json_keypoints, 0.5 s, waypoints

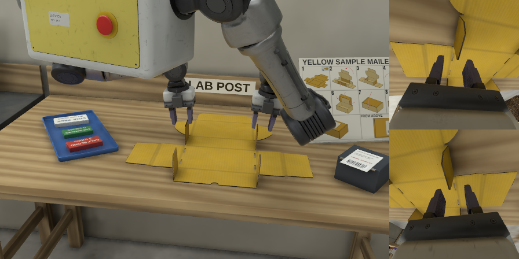R 507 -184 97, -3 12 -99, 34 -93 -12, 42. L 418 60 97, 5 -12 -99, 34 -93 13, 42. Base. Camera -663 -528 608, 82 41 -41, 46 -89 2
{"right": {"points": [510.9, -197.4, 215.9, 496.2, -154.6, 100.5, 517.4, -212.5, 93.0]}, "left": {"points": [411.9, 73.7, 216.3, 428.3, 30.7, 101.2, 407.3, 88.7, 93.3]}, "base": [0.0, 0.0, 0.000]}

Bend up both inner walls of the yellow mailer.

{"right": {"points": [485.1, -348.5, 180.3, 472.4, -312.8, 62.2, 494.0, -371.5, 58.8]}, "left": {"points": [293.4, 174.4, 181.7, 306.5, 138.7, 63.7, 285.3, 197.0, 60.1]}, "base": [0.1, -0.1, 0.000]}
